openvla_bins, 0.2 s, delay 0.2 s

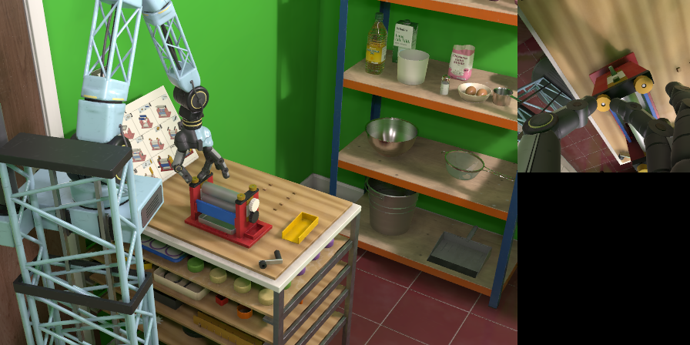R -203 9 2261, -1 86 51, 90 -22 38, 17, tips 0 -22 175, 30 95 176, 0 19 177, -30 95 176. Base. Camera 1347, 0 -86 -51

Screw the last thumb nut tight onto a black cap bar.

128 128 128 128 200 171 4 128 128 128 128 128 128 128 128 128 128 128 128 128 128 128
